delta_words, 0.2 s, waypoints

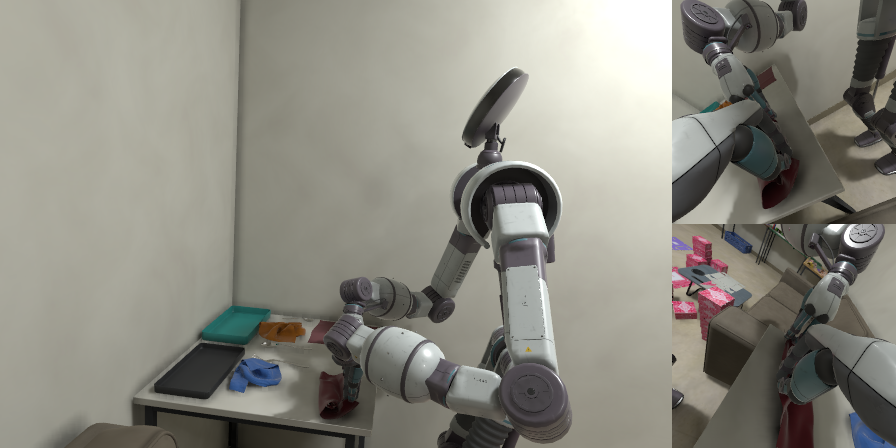R 91 643 1319, 0 100 -2, -17 -2 -98, 0, tips 21 54 150, 30 67 153, 6 67 153. L 82 646 1182, 0 100 4, -10 4 -99, 0, tips 22 -54 151, 30 -66 153, 6 -66 153. Base. Camera 704, 1 14 99, 100 -6 0

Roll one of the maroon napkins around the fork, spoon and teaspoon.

R left 6 up 8 away 6 tipaway 0t501508497i500493498m500498499 L left 7 up 7 near 2t502490496i499507497m500503499 B500500500
